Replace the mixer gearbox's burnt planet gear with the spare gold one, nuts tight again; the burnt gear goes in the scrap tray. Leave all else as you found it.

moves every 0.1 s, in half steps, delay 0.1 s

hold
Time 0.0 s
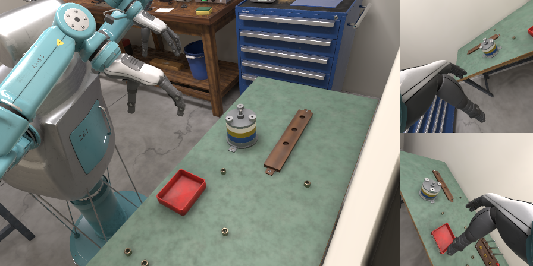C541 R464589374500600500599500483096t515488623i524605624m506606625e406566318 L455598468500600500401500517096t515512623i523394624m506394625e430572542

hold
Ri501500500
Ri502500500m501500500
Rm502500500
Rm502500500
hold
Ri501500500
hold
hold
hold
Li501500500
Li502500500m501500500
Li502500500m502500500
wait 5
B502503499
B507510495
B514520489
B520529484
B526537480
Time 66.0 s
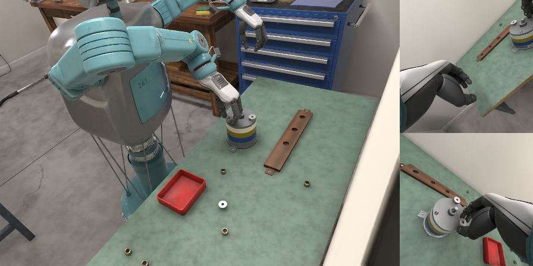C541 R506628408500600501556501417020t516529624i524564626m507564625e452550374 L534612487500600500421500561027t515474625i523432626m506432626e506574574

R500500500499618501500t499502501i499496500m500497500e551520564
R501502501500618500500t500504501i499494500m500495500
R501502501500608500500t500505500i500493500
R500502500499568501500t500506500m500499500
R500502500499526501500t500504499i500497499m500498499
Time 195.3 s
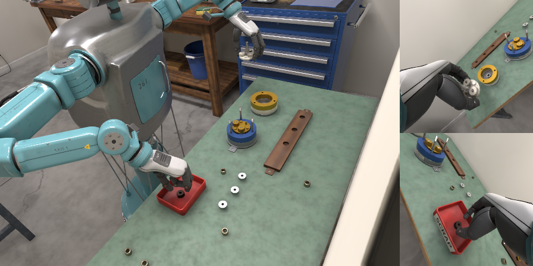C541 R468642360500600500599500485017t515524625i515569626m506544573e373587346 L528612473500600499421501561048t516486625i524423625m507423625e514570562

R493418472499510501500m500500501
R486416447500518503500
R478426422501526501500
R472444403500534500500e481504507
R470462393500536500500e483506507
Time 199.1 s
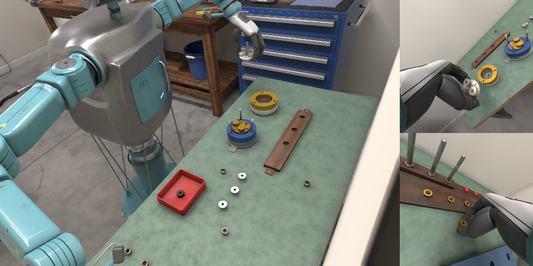C541 R444650273500600500536500407009t515530625i515564626m506544574e381588343 L528612473500600499421501561048t516486625i524423625m507423625e514570562

Rt500501499i500498499
Rt500505499i500495499
Rt501509497i501491497m500500497
Rt501512497i502489497
Rm500500497
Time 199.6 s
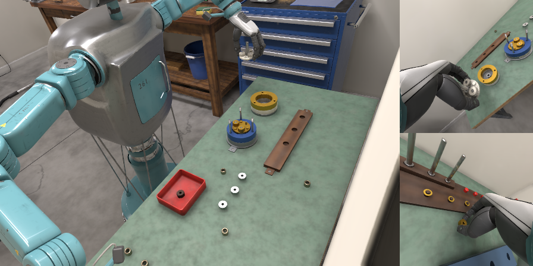C541 R444650273500600500536500407007t515531624i515562626m506544572e381588343 L528612473500600499421501561048t516486625i524423625m507423625e514570562

Ri502489497m500500497
Rm500500497
Rm500500497
hold
R500498500m500500497
R500482500
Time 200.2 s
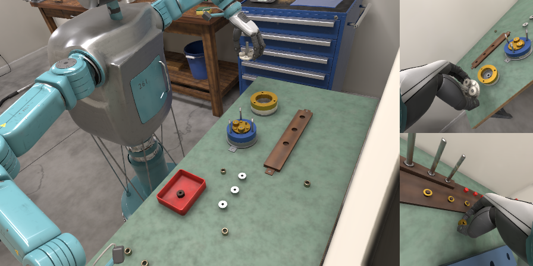C541 R444650273500600500536500407006t515532624i516561626m506544568e381588344 L528612473500600499421501561048t516486625i524423625m507423625e514570562

R502462504500498500500
R508436515500494500500m500500497
R516418530500490500500
R529418552500482500500
R540426573500476500500
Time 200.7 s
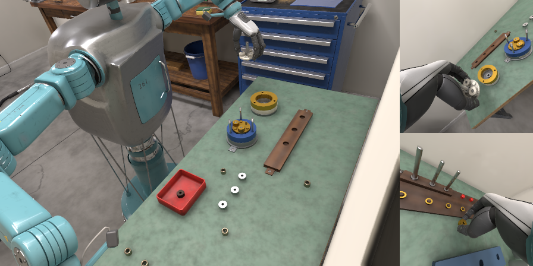C541 R446638276500600500540500408006t515532624i516561626m507544564e379587344 L528612473500600499421501561048t516486625i524423625m507423625e514570562

R548438588500470500500
R550452595501468499500
R554464599501466499500
R554472602501466501500
R556478603501466501500
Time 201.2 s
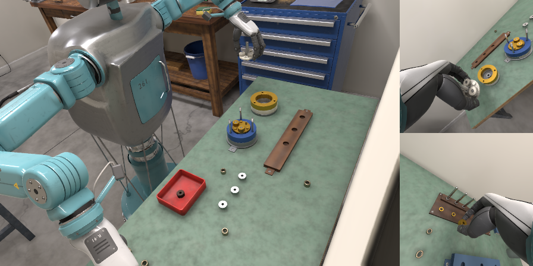C541 R457623299501600499562499422006t515532624i516561626m507544563e375585346 L528612473500600499421501561048t516486625i524423625m507423625e514570562

R556484603503466500500
R556488603503464500500
R556490603501464499500
R557492604500466500500e535492488
R554494604500466500500e540488488
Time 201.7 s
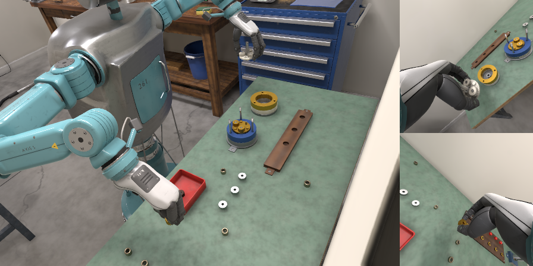C541 R472619326501600500584499445006t515532624i516561626m507544563e380585344 L528612473500600499421501561048t516486625i524423625m507423625e514570562

R554496604501466499500t502511497m500501499e545486489
R556500603503464500500e553488488
R557500601501464501500e562486491
R556500603500466500500
R554498604501466499500
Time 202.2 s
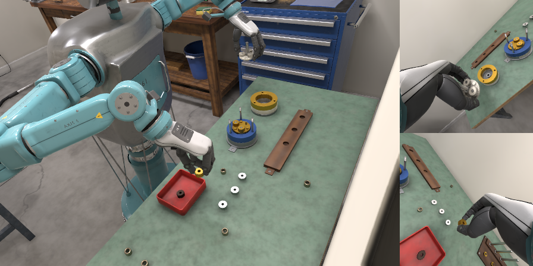C541 R487618353500600500597500474007t516531624i516561626m507545562e393581341 L528612473500600499421500561048t516486625i524423625m507423625e514570562

R554500604501466499500
R556500603500464500500
R556500603500464500500e584488511
R556500603503466500500e586484518
R554500604501466499500
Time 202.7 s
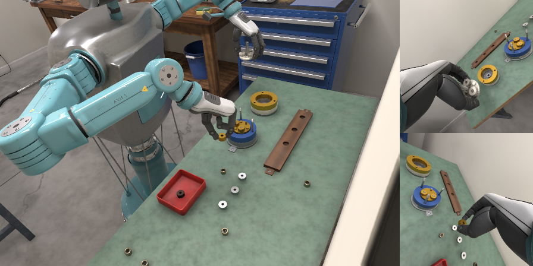C541 R501618381500600500600500506007t516531624i516561626m507545562e414578342 L528612473500600499421501561048t516486625i524423625m507423625e514570562

R554502602500466500500
R554506602500466500500
R549516592501470499500
R541530577501474499500e561508533
R525540547501484499500e541516523
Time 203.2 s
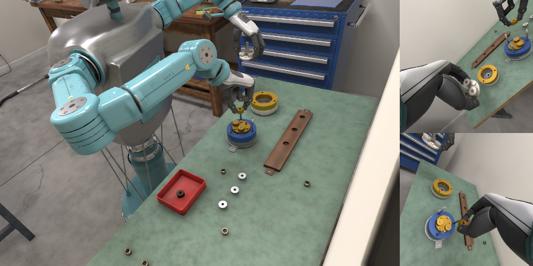C541 R515619408500600500593500536007t516531624i516561626m507545562e438577351 L528612473500600499421501561048t516486625i524423625m507423625e514570562

R511546521501492499500e519524509
R502544504e504522501
R500534500
R500520500
hold
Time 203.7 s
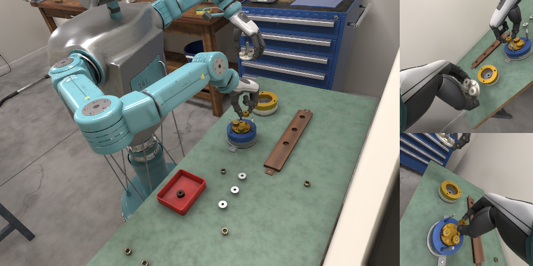C541 R519630414500600501590499543007t516531624i516561626m507545562e443582354 L528612473500600499421501561048t516486625i524423625m507423625e514570562

hold
hold
hold
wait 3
R499510499497500500500
R499522499
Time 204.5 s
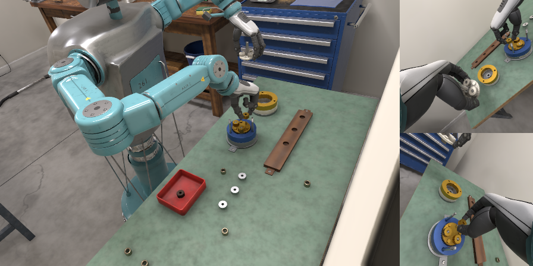C541 R519631414500600501590499543007t516531624i516561626m507545562e443582354 L528612473500600499421501561048t516486625i524423625m507423625e514570562

R499524501499500501500
R500518500
R500510500
hold
hold
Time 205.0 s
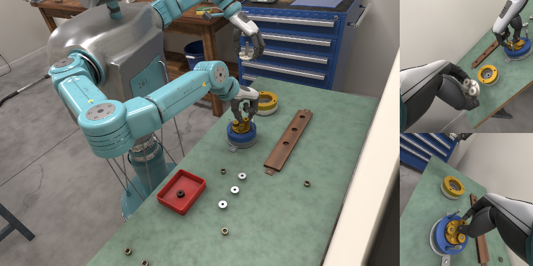C541 R518636414500600500590500543007t516532624i516561626m507545562e444584354 L528612473500600499421501561048t516486625i524423625m507423625e514570562

R500500500
hold
R500504500
R500512500
R500514500
R500508500
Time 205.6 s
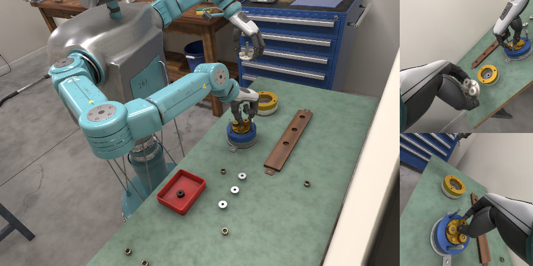C541 R518637414500600500590500543007t516532624i516561626m507545562e444585354 L528612473500600499421501561048t516486625i524423625m507423625e514570562

hold
hold
Rt502508498i501492498
R500498500t500503499i500497499
Rt500499500i500501500
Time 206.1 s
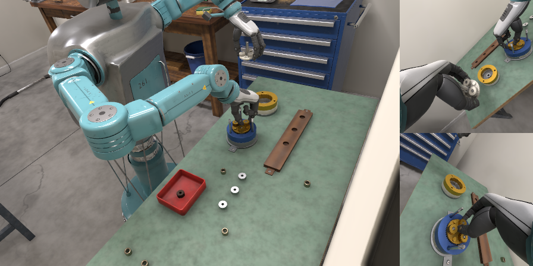C541 R518638414500600500590500543007t516531624i516562626m507545562e444586354 L528612473500600499421501561048t516486625i524423625m507423625e514570562

Rt500499500i500501500
Rt500498500i500502500
Rt500497500i500502500
Rt500497500i500502500
R500496500t500497500 L500500497
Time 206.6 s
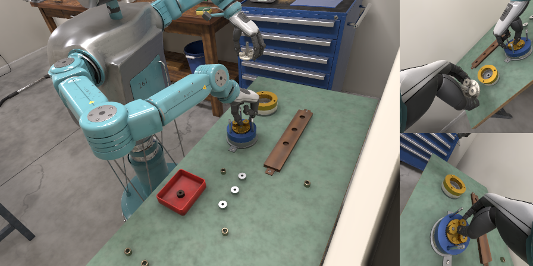C541 R518638414500600500590500543011t515529624i516565626m507545562e444586354 L528612473500600499421501561048t516486625i524423625m507423625e514570562

R499480501 L496500486503504500500
R500462500 L494502471503508500500
R499448499i500501500m500500501 L489504453501514501500
R497444497t500501500m500499505 L487506440500518500500e518490449
R494436492500502500500m500498507e490464496 L483506429500522500500e521490441
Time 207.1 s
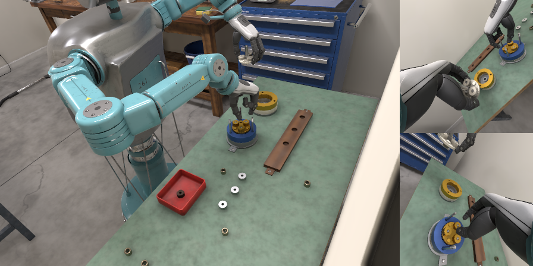C541 R518629414500600500590500543014t515526624i516566626m507545563e443583354 L526613465500600501425499567048t516486625i524423625m507423625e516569556

R486434477500508500500m500499508 L481506422500524500500e520498435
R466438448500516500500 L480508418499526499500e517500427
R447450421500522500500m500500505 L481508416499526499500e514502430
R435464405500528500500m500500502 L480506418500524500500e511504430
R432478399499530501500m500500502 L480508418499524501500e507504429
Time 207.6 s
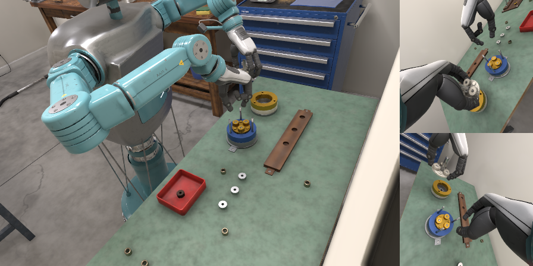C541 R510614401501600500595500531013t515527624i516567626m507543573e433575349 L522615444500600501442499582048t516486625i524423625m507423625e521568538

R432488399499530501500 L482508417497524500500
R430494398501530501500 L481508419499524499500
R430498398501532501500 L481508419500524500500
R433500398500530500500 L481506422500524500500
R439502409499528501500 L483508432499522499500
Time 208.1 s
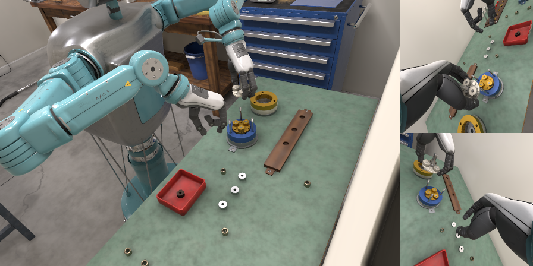C541 R492612374500600500600500503013t515527624i516567626m507543574e406577342 L517617423500600501461499592048t516486625i524423625m507423625e522570519

R447500424499524501500 L485510444499518499500
R461500444499516501500 L492514464499510501500
R475500462499510501500 L496516480499506501500e496502483
R489500482 Le500502494
R497498495500502500500 L500502497499500499500t502481497m500509498
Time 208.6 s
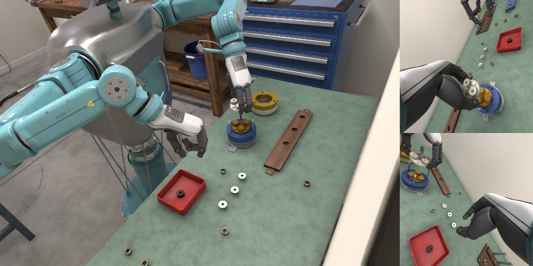C541 R481612358500600500599500487013t515527624i516567626m507543574e390581342 L514620412500600501473499596048t516486625i524423625m507423625e520573507

L500500500
R501500501
hold
hold
hold
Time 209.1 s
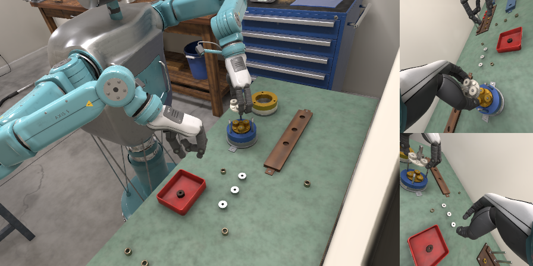C541 R481612358500600500599500487013t515527624i516567626m507543574e389581342 L514620412500600500472500596048t516486625i524423625m507423625e520573507

hold
L501512501
L501528501
L501540501
L500542500
L500536500
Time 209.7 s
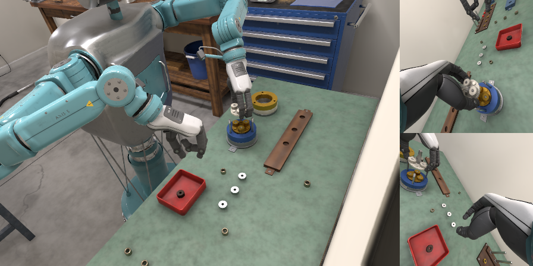C541 R481612358500600500599500487013t515527624i516567626m507543574e389581342 L514625412500600500472500596048t516486625i524423625m507423625e521576507

L500528500
L500514500
hold
hold
L500500500
hold
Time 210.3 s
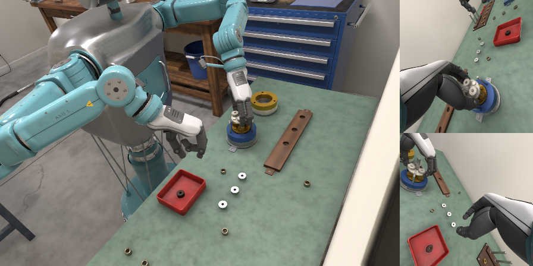C541 R481612358500600500599500487013t515527624i516567626m507543574e389581342 L514631412500600500472500596048t516486625i524423625m507423625e521580507

hold
L500510500500502500500e500500500
L500520500500504500500e500506500
L500516500e500506500
L500506500
hold
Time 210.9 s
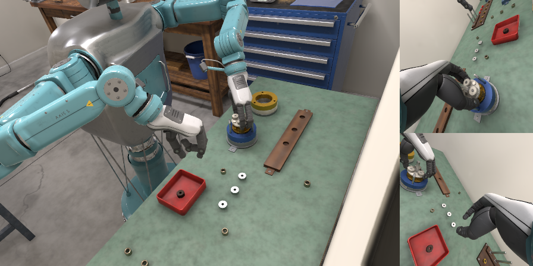C541 R481612358500600500599500487013t515527624i516567626m507543574e389581342 L514634412500600500474500597048t516486625i524423625m507423625e521581507

hold
L500508500
L501514499t500481497
L501512499
hold
hold
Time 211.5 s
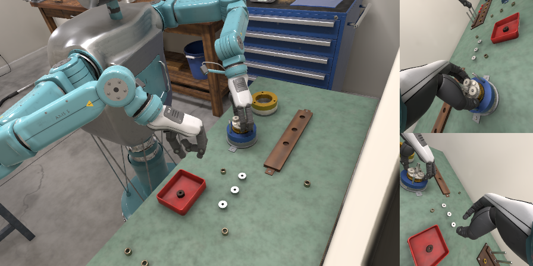C541 R481612358500600500599500487013t515527624i516567626m507543574e389581342 L515636412500600500474500597048t516486625i524423625m507422625e521582507

Lt500486498i499506499m500506499
L500498500t500495500i500502500m500502500
Lt500501500i500499500m500499500
Lt500501500i500499500
Lt500502500i500498500m500498500
Lt500502500i500498500m500498500
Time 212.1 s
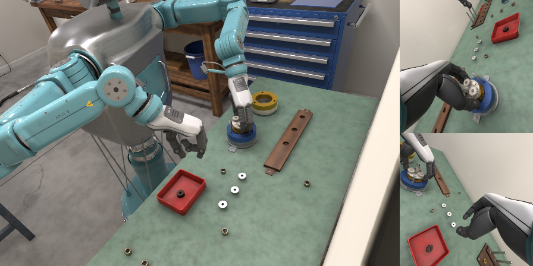C541 R481612358500600500599500487013t515527624i516567626m507543574e389581342 L515636412500600500474500597052t516488625i524421625m507421625e521582507

Lt500505500i500494500m500495500
Lt500503500i500495500
L500498500t499504500i500494500m500494500
Li500496500
L500498500
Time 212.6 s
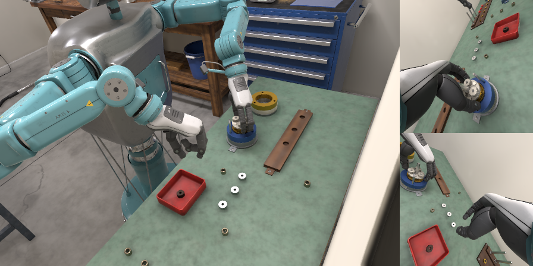C541 R481612358500600500599500487013t515527624i516567626m507543574e389581342 L515636412500600500474500597064t516493625i524414626m507414625e521582507

hold
hold
L500482500t500502500i500498500m499498500
L500462500t500507500i500493500m499492500
L500448500t500512500i500488500m500487500
L499444501t500516498i500488500m500484500
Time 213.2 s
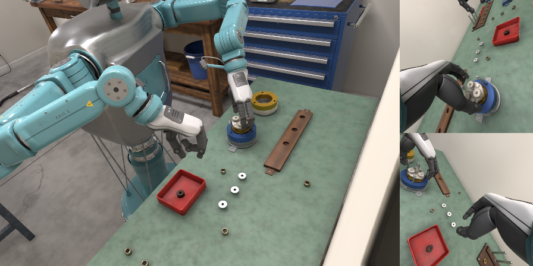C541 R481612358500600500599500487013t515527624i516567626m507543574e389581342 L515631412500600500474500597076t515499625i524408626m506407626e521580507

L503444505
L509448514501498501500i500494499e500470516
L526464540500494503500e505474539
L545480567500490500500
L560496589500486500500
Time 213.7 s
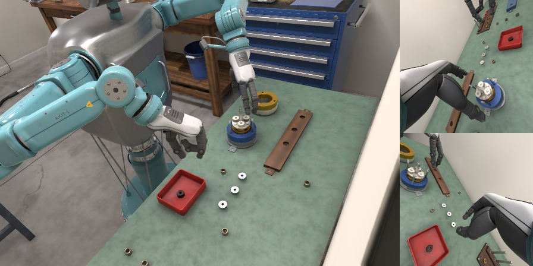C541 R481612358500600500599500487013t515527624i516567626m507543574e389581342 L518618417500600500471500596096t515512623i524396625m506394625e521573511

L567512599500482500500
L567530602500482500500
L562546595500484500500e498522592
L548562575501488501500e497528567
L533572550501492501500e497534543
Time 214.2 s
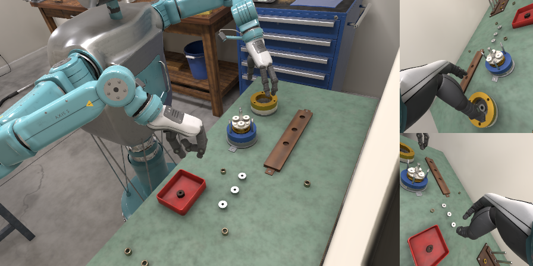C541 R481612358500600500599500487013t515527624i516567626m507543574e389581342 L535625443500600499457500591096t515512623i524396625m506394625e523576536

L519564527
L508544509
L501524501
hold
L500500500
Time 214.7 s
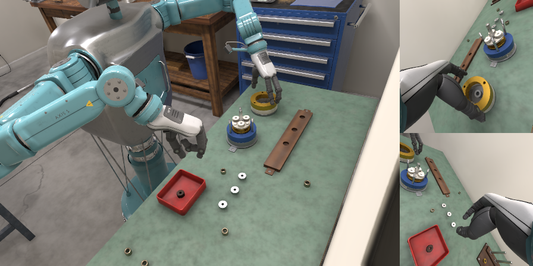C541 R481612358500600500599500487013t515527624i516567626m507543574e389581342 L538637448499600500455500590096t515512623i524396625m506394625e522583542

hold
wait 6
L500516500500498497500
L499532499
L497534500
L500524500
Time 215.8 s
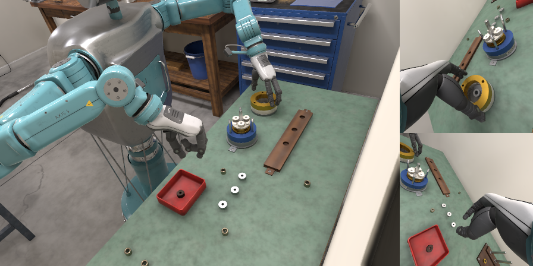C541 R481612358500600500599500487013t515527624i516567626m507543574e389581342 L538640448501600500455500589096t515512623i524396625m506394625e522585542

L500514500
L500508500
hold
hold
Lt500492502i500502501m500503500
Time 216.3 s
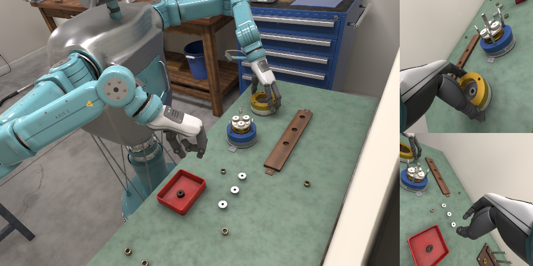C541 R481612358500600500599500487013t515527624i516567626m507543574e389581342 L538644448501600500455500589096t515512623i524396625m506394625e522587542

Lt500490502i500505501m500505500
Lt500491501i500504500
Lt500499500m500505500
Lt500501500i500497500m500505500
Lm500505500
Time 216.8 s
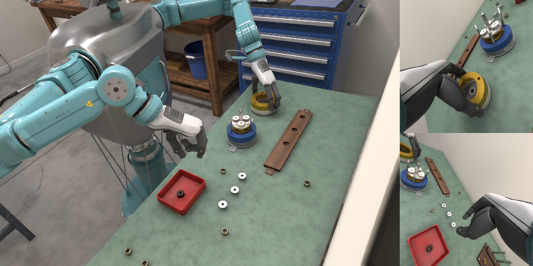C541 R481612358500600500599500487013t515527624i516567626m507543574e389581342 L538644448501600500455500589090t515506624i524400625m506400625e522587542

Lt500492501i499505501m500502500
Lt500476502i499514502m500510500
Lt501462500i499520502m500517500
Lt502459498i499520502m500521499
Lt502459497i499520501
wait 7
L500498500
hold
hold
L500480500
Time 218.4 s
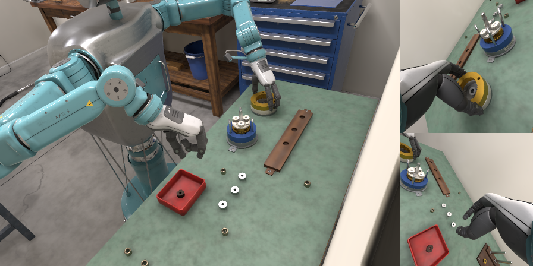C541 R481612358500600500599500487013t515527624i516567626m507543574e389581342 L538644448501600500455500589085t516502625i524402625m506402625e522587542

L500460497
L495434490
L488414481e501456487
L474408460e502450464
L461414441500502500500e502452443
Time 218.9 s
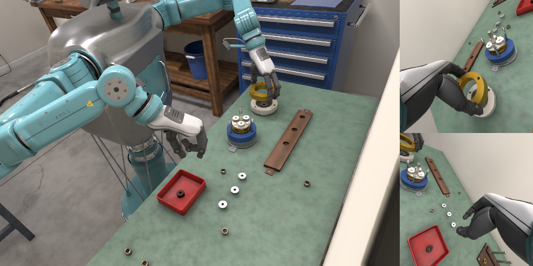C541 R481612358500600500599500487013t515527624i516567626m507543574e389581342 L536630445501600500455500589085t516502625i524402625m506402625e523581541

L447434424e501460423
L441454413e498470412
L438472407500502500500t500460498i498521502e492474404
L438486407e486482405
L447506421e485496417
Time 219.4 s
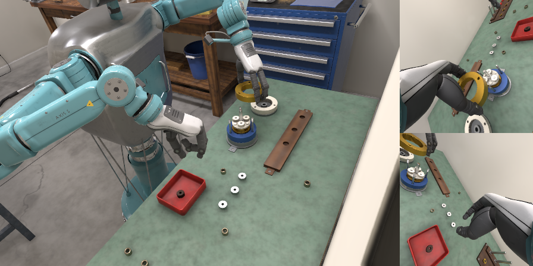C541 R481612358500600500599500487013t515527624i516567626m507543574e389581342 L522618423500600501456500590085t515502625i524402625m506402625e522572520

L458520439e486506434
L477528463e492512461
L489524482
L497514497
L499502501
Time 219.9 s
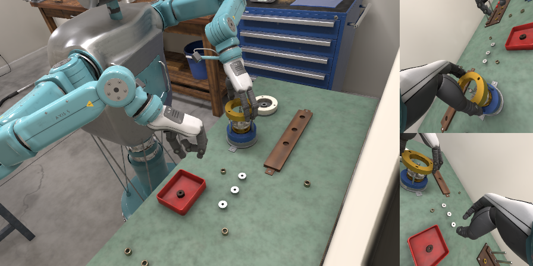C541 R481612358500600500599500487013t515527624i516567626m507543574e389581342 L515624412500600500456500590085t515502625i524402626m506402625e519573505

L499498501499502499500
hold
L500496500500500500500
Lt503460497
hold
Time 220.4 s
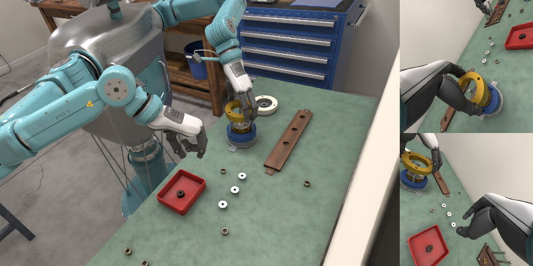C541 R481612358500600500599500487013t515527624i516567626m507543574e389581342 L514624412500600500457500590085t515502625i524402626m506402625e520574506

hold
hold
L500508503
L499518504500498500500
L499514504
L499502501
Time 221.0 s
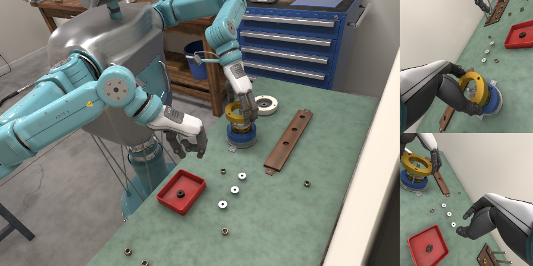C541 R481612358500600500599500487013t515527624i516567626m507543574e389581342 L514626412500600500456500590085t516502625i524402626m506402625e520575506

hold
hold
L500506500
L500516500
L500520500
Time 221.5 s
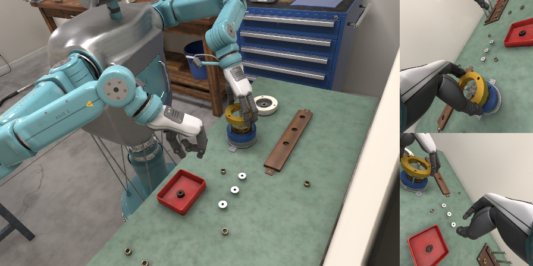C541 R481612358500600500599500487013t515527624i516567626m507543574e389581342 L514629412500600500456500590085t516502625i524402626m506402625e520576506

L500516500
hold
hold
L500496500
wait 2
L500506500
